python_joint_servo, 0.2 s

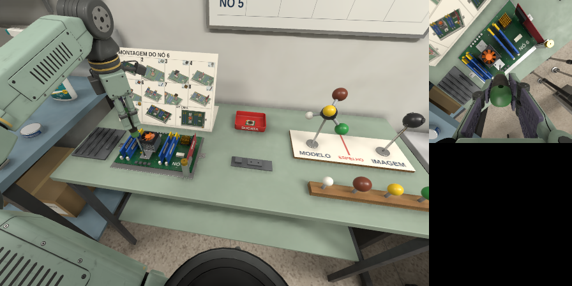R joints -88 107 73 92 72 106 35, 616 321 196, 0 1 -100, -69 -72 -1, 31. Torso joints 598. Base. Head 9 46. Camera 235 12 529, 69 10 -72, 15 -99 0
arm.servo_j([-1.537, 1.874, 1.275, 1.601, 1.255, 1.844, 0.614])
arm.gripper.move(0.031)
torso.move(0.598)
base.move(0.000, 0.000, 0.000)
head.move(0.151, 0.800)

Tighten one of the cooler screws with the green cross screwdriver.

arm.servo_j([-1.533, 1.870, 1.285, 1.593, 1.256, 1.843, 1.136])
arm.gripper.move(0.022)
